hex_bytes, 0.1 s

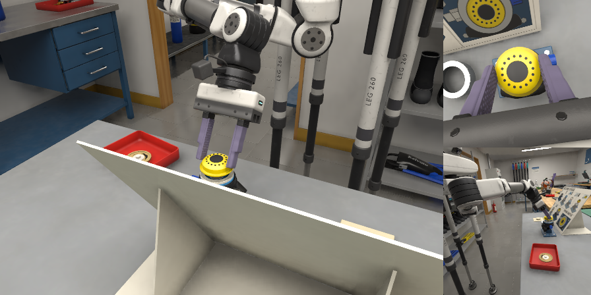R -19 340 509, -25 84 -48, -87 1 49, 50. Camera 462, -1 53 85, 100 3 0

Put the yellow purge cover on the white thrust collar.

7E780181D8008008009A3
